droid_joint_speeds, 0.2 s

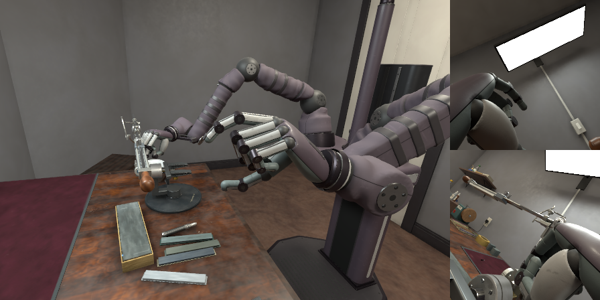R joints -3 61 -18 85 -57 -61 24, 819 -105 166, 55 51 -67, 49 46 74, 0, tips 22 46 89, 16 43 141, 6 35 80, -9 32 71, -22 31 63. L joints 69 39 50 107 -62 -53 5, 723 423 362, 90 -29 -33, -34 0 -94, 45, tips 15 1 140, 15 -84 140, 7 -35 80, -9 -32 70, -22 -32 63. Torso joints 538. Camera 837 744 500, -33 -88 -33, -94 33 4

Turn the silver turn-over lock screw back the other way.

[0.02, 0.07, 0.02, -0.02, 0.07, 0.01, -0.07, 1.00, 0.000, 0.000, 0.000, 0.000, 0.000, 0.000, 0.000, 0.000, 0.000, 0.000, 0.000, 0.000, 0.000, 0.000, 0.000, 0.00, 0.00, 0.00, 0.00, 0.00, 0.00, 0.00, 0.61, 0.000, 0.000, 0.000, 0.000, 0.000, 0.000, 0.000, 0.000, 0.000, 0.000, 0.000, 0.000, 0.000, 0.000, 0.000, 0.000]
